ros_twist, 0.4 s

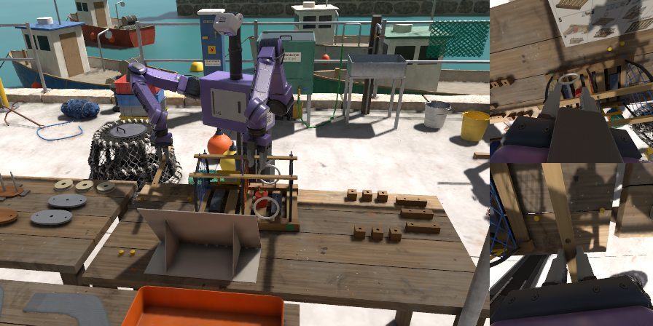R 393 -208 199, 1 0 -100, 51 -86 1, 21. L 489 350 347, 0 0 -100, 0 -100 0, 38. Base. Camera 1629 978 1033, -76 -46 -46, -50 86 -2

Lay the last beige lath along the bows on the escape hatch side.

right_twist: {linear: {x: -0.066, y: 0.140, z: 0.177}, angular: {x: 0.00, y: 0.00, z: 0.72}}
right_gripper: {position: 0.011}
left_twist: {linear: {x: 0.000, y: 0.000, z: 0.000}, angular: {x: 0.00, y: 0.00, z: 0.00}}
left_gripper: {position: 0.038}
cmd_vel: {linear: {x: 0.000, y: 0.000}, angular: {z: 0.000}}
